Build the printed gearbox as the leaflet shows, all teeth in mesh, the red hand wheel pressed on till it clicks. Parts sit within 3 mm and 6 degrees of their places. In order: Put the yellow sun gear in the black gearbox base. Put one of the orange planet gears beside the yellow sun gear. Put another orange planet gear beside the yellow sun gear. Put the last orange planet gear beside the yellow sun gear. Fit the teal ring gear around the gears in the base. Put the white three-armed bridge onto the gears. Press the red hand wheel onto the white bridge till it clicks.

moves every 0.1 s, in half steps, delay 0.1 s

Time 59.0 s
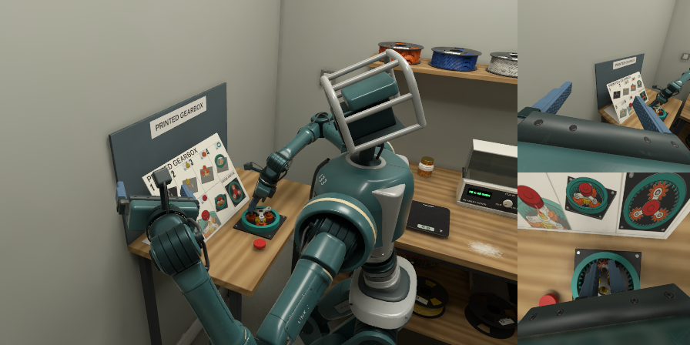C528 R495700547459591507516500599017e564637602 L448601415462507592590524535110e500664364

R501510498
R501510498
R500510500
R500510500
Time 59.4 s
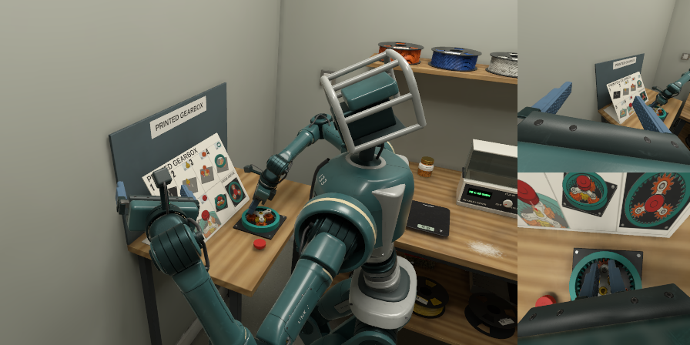C528 R495703547459591507516500599017e563638602 L448601415462507592590524535110e500664364

R500510500
hold
hold
R500500500500500500510
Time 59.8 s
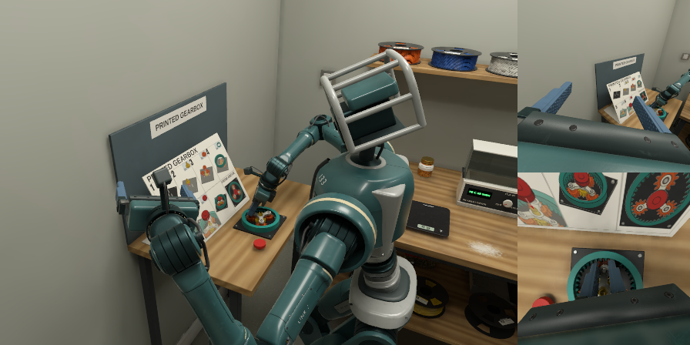C528 R495704547459591507516500599017e563639602 L448601415462507592590524535110e500664364

R500496500500500500508
R500480500
R501460492
R506454464500496500500
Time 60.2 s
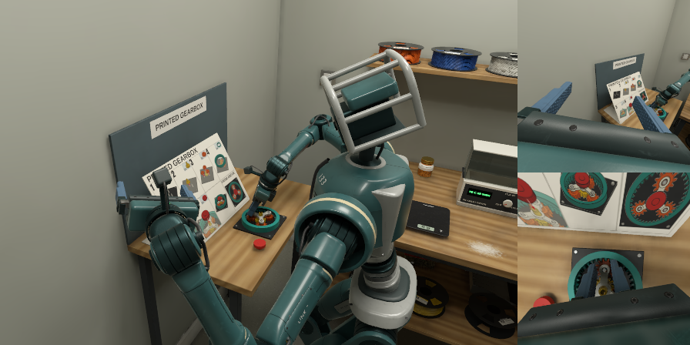C528 R495700547459591507516500599025e563637602 L448601415462507592590524535110e500664364

R511460436500490500536e459478484
R514478414501482498500e439482476
R515496404501478498500e428494468
R516504400499476497500
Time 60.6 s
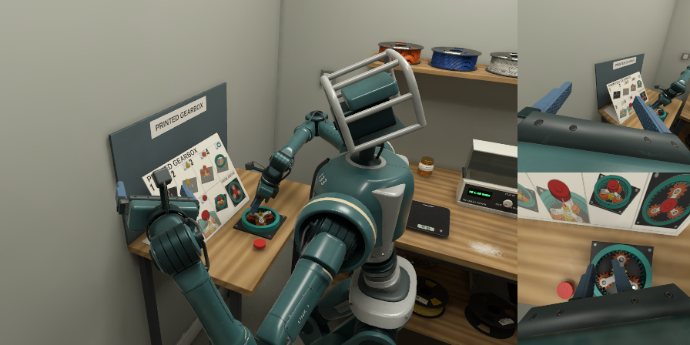C528 R498694533459591503507500600039e551634597 L448601415462507592590524535110e500665364

R518506401499476497500
R516516406501478498500
R514530420501480498500
R507538452499486497500
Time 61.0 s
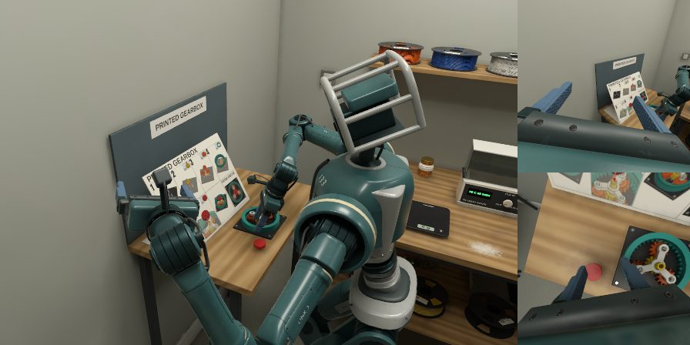C528 R501697512460592496490500599061e536637586 L448601415462507592590524535110e500664364

R504538482e488522485
R501524496500498500500e497512497
R500508500e499502497
R500502500
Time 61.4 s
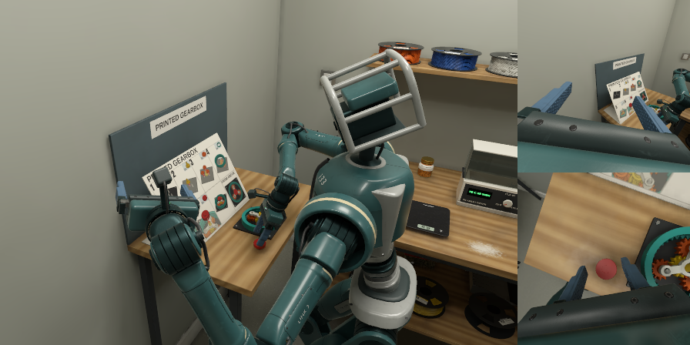C528 R502703508461592494485500599061e534640585 L448601415462507592590524535110e500665364

hold
R500502500500500500496
R501512503
R501522503
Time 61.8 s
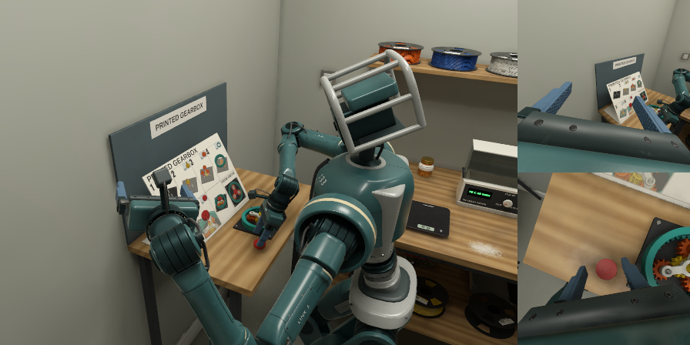C528 R502704508461592494485500599057e534641585 L448601415462507592590524535110e500664364

R501526503
R502524501
R500518500
R500512500
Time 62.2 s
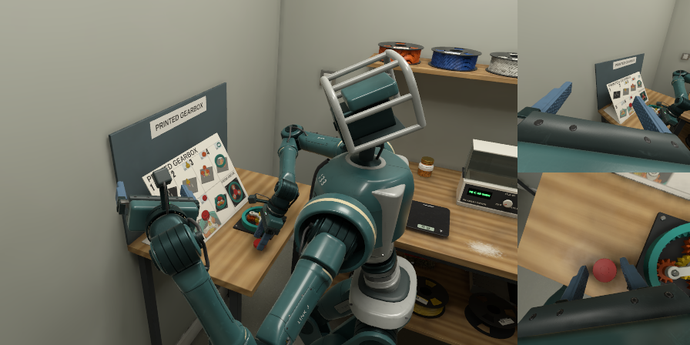C528 R502709508461592495485500599057e535644585 L448601415462507592590524535110e500664364

hold
hold
R500500500500500500460
R500500500500500500460
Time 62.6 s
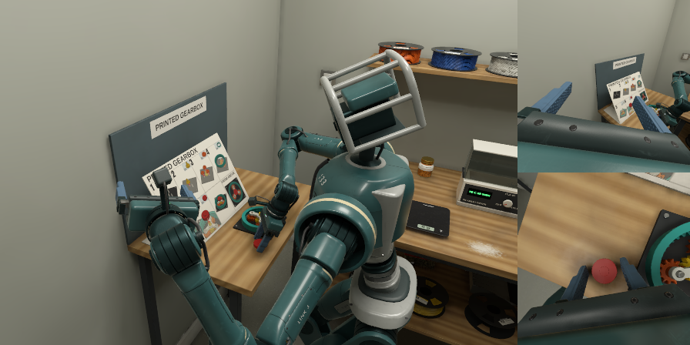C528 R502710508461592494485500599057e535645584 L448601415462507592590524535110e500664364

R500500500500500500460
R500500500500500500460
R500500500500500500490
R500500500500500500490
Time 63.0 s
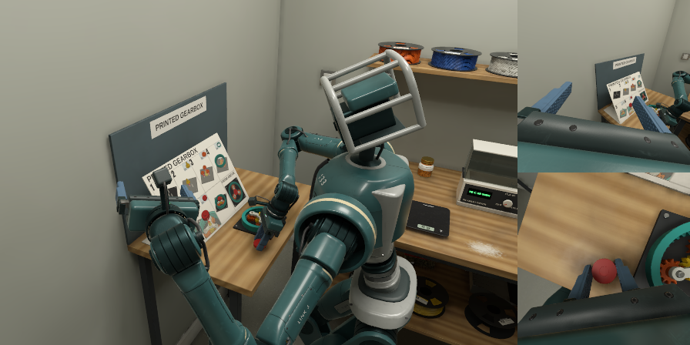C528 R502710508461592494485500599041e535645585 L448601415462507592590524535110e500664364

R500496500500500500490
R500474500
R501450504500502500500
R501430523500512500500e513450517
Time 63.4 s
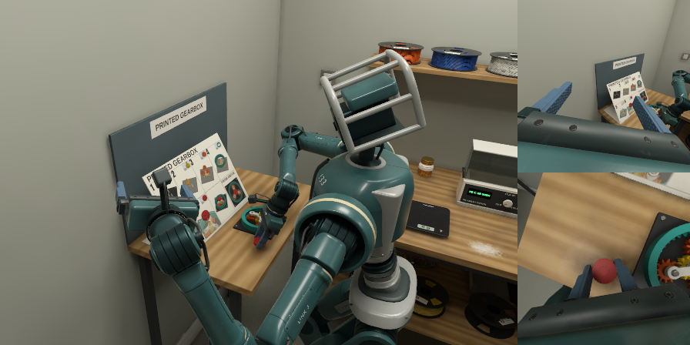C528 R503703509461592495487500599041e535642585 L448601415462507592590524535110e500664364

R501426549500522500500e532446532
R502450578500526500500e563464550
R502482602500528500500e584486557
R503500613500530500500e597500557
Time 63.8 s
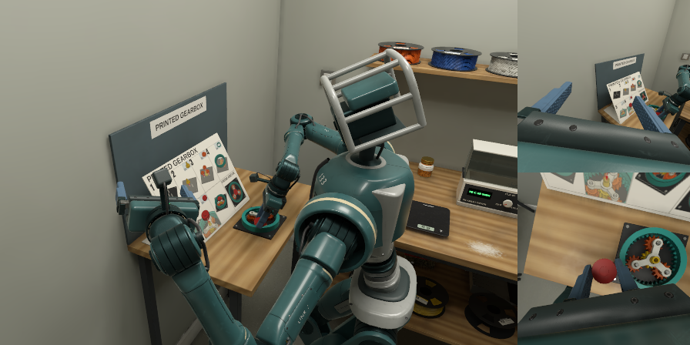C528 R503694524461592501504500600041e547634595 L448601415462507592590524535110e500665364

R504504609500528500500e593500543
R504510583501518498500
R503512556
R501510530502502501500
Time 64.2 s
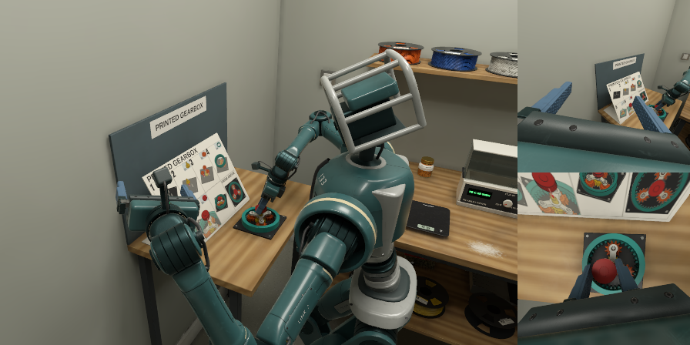C528 R503696542462592507517500598041e564635602 L448601415462507592590524535110e500664364

hold
hold
hold
hold
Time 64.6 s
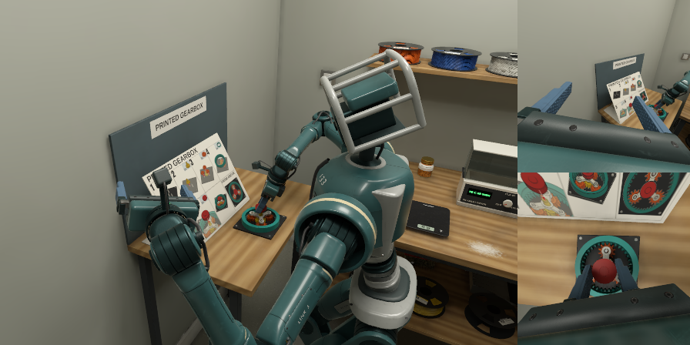C528 R503696544461592507518500598041e565635603 L448601415462507592590524535110e500664364

hold
R500504500
R500508500
R500510500
R500510500
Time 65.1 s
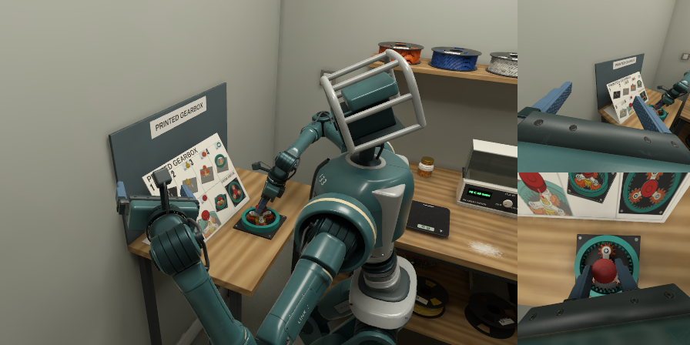C528 R503698544461592507518500598041e565636602 L448601415462507592590524535110e500664364

R500510500
R500510500
R500512500
R502512501
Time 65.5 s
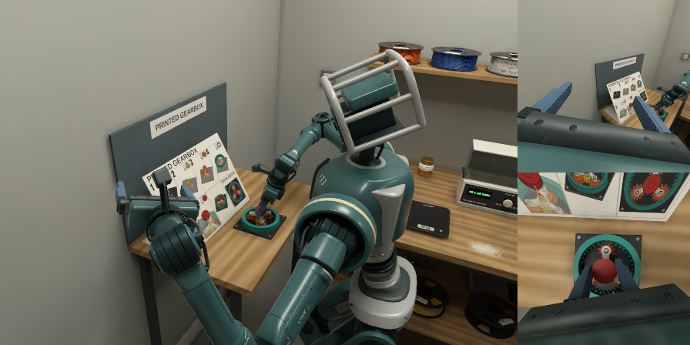C528 R503700544461592507518500598041e564637602 L448601415462507592590524535110e500664364

R502510501
R500512500
R500516500
R499520502
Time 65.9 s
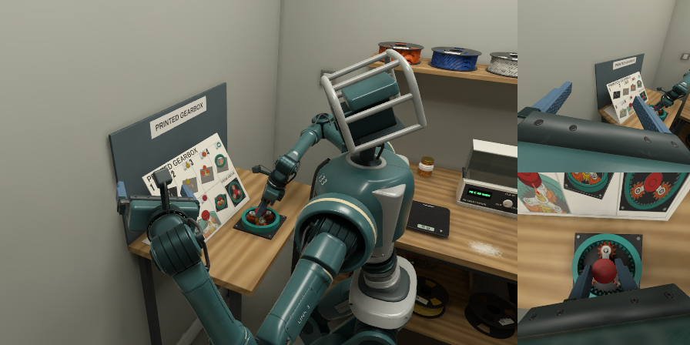C528 R503701543460592508518500598041e564638602 L448601414462507592590524535110e500664364

R501524503
R502526501
R502524501
hold
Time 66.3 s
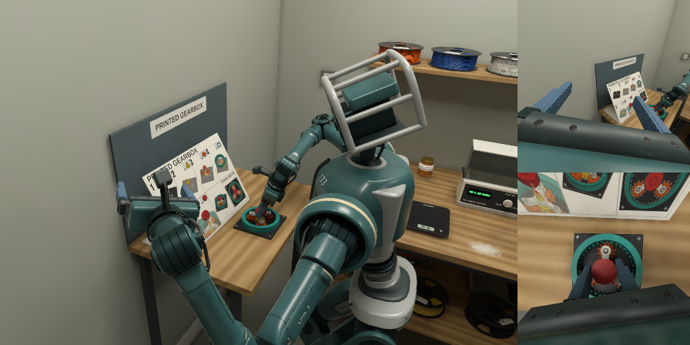C528 R503702544460591507518500598041e565638602 L448601414462507592590524535110e500665364

R502518501
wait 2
R502510501
R502502501499500496510
R502500501499500496507
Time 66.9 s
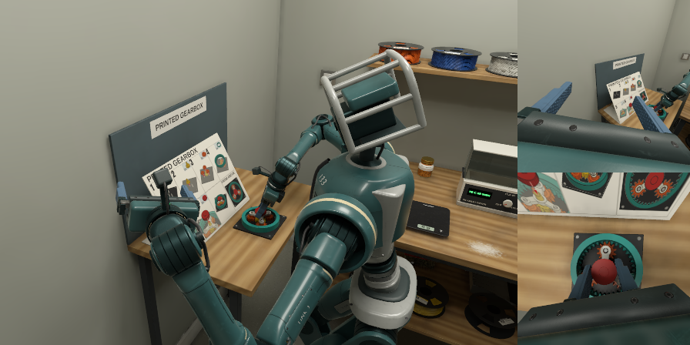C528 R503702544461592507518500598046e565638602 L448601415462507592590524535110e500665364

hold
hold
R500498500
R500484500
R500466500e503478503
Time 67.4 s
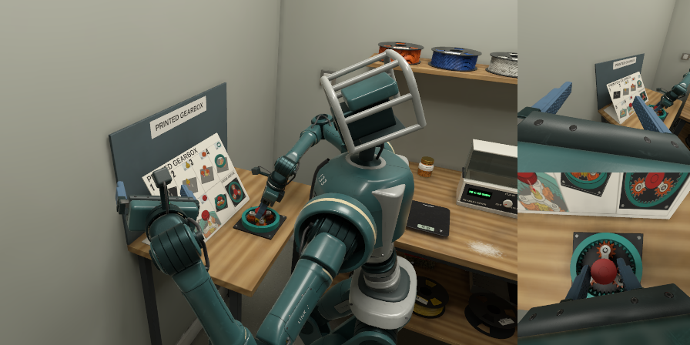C528 R503701544462592507518500598047e564638602 L448601415462507592590524535110e500664364

R500444500499500502500e506466500
R498428499501500504532
R498424499500500506500
R498428499502500507500
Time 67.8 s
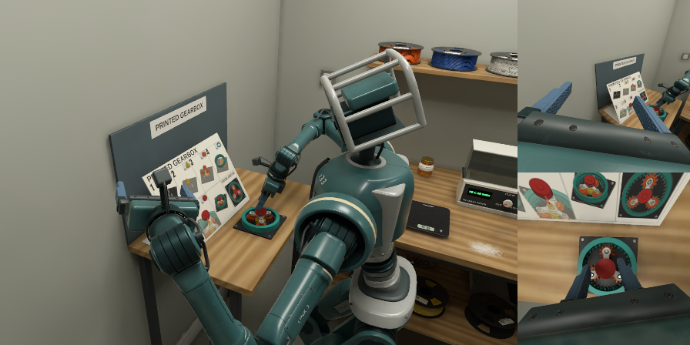C528 R503687544459591507518500598058e566631603 L448601415462507592590524535110e500664364

R500444500
R500462500501500503500
R497482501
hold
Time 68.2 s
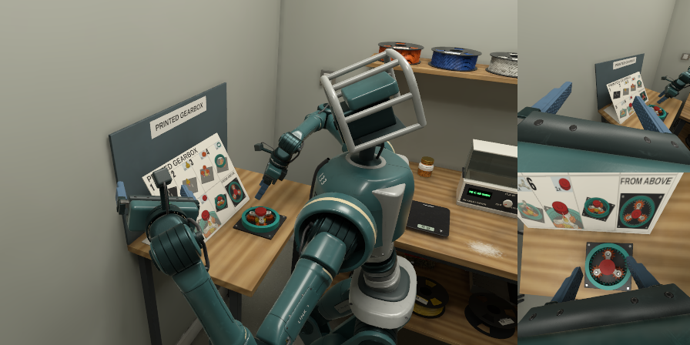C528 R503678544457590508518500598079e567627603 L448601415462507592590524535110e500664364

R500500500
hold
hold
hold
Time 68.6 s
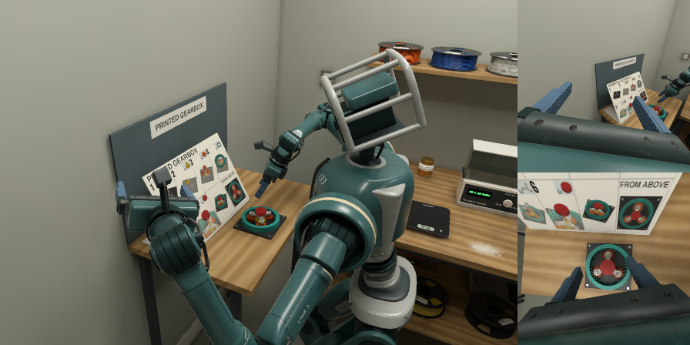C528 R503678544457590508518500598079e567627603 L448601415462507592590524535110e500664364

hold
hold
hold
hold
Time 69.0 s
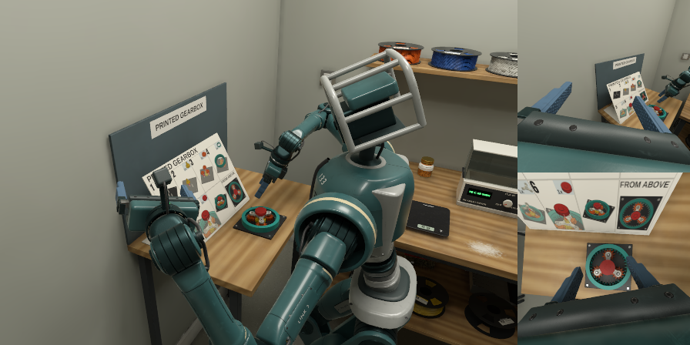C528 R503678544457590508518500598079e567627603 L448601415462507592590524535110e500664364

done
